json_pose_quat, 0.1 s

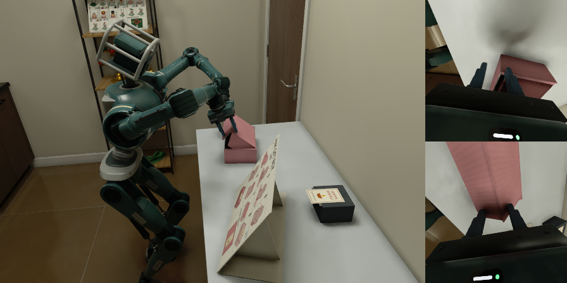R 452 -53 150, 35 -1 -94, 93 -5 35, 49. L 423 153 86, 0 -25 -97, 100 -2 1, 40. Base. Camera 457 -1341 826, -6 87 -49, 100 4 -5
{"right": {"position": [0.452, -0.053, 0.150], "rotation": [0.127, 0.714, 0.677, 0.125], "gripper": 0.049}, "left": {"position": [0.423, 0.153, 0.086], "rotation": [0.091, 0.710, 0.692, -0.089], "gripper": 0.040}, "base": [0.000, 0.000, 0.000]}

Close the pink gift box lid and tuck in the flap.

{"right": {"position": [0.464, -0.054, 0.132], "gripper": 0.053}, "left": {"position": [0.423, 0.156, 0.086], "rotation": [0.141, 0.701, 0.684, -0.143]}}
